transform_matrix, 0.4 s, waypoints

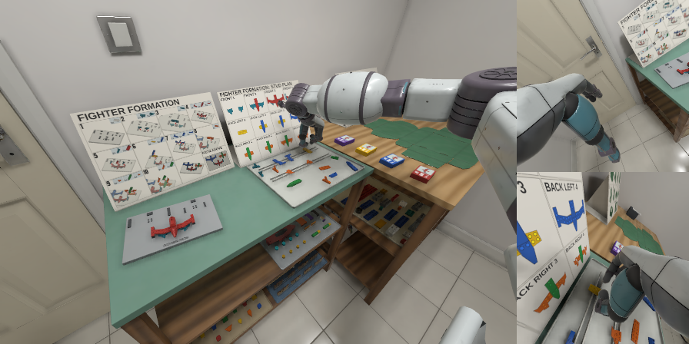R 766 -663 39, 0 -1 -100, 2 -100 1, 7, tips 24 38 133, 26 78 136, 9 54 93. L 540 345 244, 0 0 -100, -100 0 0, 119, tips 22 14 152, 30 -130 154, 6 -130 154. Base. Head -34 36. Camera 249 -49 448, 68 -45 -58, -55 -83 0
right matrix: 1.000 0.023 0.003 0.766 0.023 -1.000 -0.007 -0.663 0.003 0.008 -1.000 0.039; gripper: 0.007; thumb: 0.024 0.038 0.133; index: 0.026 0.078 0.136; middle: 0.009 0.054 0.093
left matrix: 0.000 -1.000 0.000 0.540 -1.000 0.000 0.000 0.345 0.000 0.000 -1.000 0.244; gripper: 0.119; thumb: 0.022 0.014 0.152; index: 0.030 -0.130 0.154; middle: 0.006 -0.130 0.154
base: 0.000 0.000 0.000
head: -0.587 0.623

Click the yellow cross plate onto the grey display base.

right matrix: 1.000 0.023 0.001 0.779 0.023 -0.999 -0.027 -0.663 0.000 0.027 -1.000 0.017; gripper: 0.008
left matrix: 0.000 -1.000 -0.001 0.541 -1.000 0.000 -0.001 0.345 0.001 0.001 -1.000 0.244
head: -0.585 0.624
